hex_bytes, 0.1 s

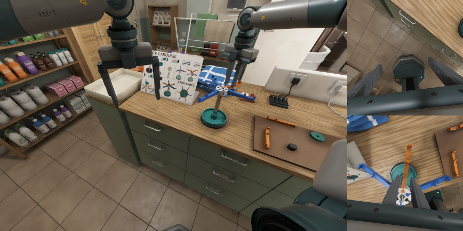R 281 315 582, 0 100 0, 56 0 -83, 28. L -124 256 366, 0 100 0, 96 0 30, 128. Base. Camera 541, 0 67 74, 100 0 0

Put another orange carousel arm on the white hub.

81492679D7F87FA7A8C7F800800800800800800000800800800
